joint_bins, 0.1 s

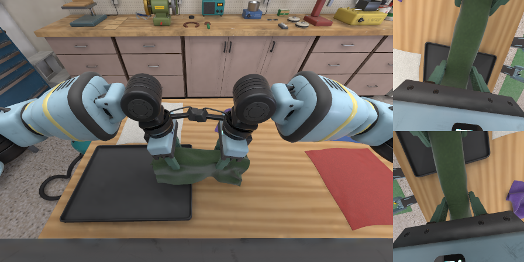R joints 103 32 -79 119 86 -88 -4, 402 -65 981, 1 18 -98, 100 -1 1, 48. L joints 101 31 -78 117 86 -87 -7, 406 59 978, -1 -21 -98, -100 2 1, 55. Torso joints 447. Base. Head 0 49. Camera 169 1 1358, 66 0 -75, 0 -100 0

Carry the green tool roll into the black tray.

128 127 128 127 128 128 128 101 128 128 128 128 128 128 127 116 128 128 132 128 128 128
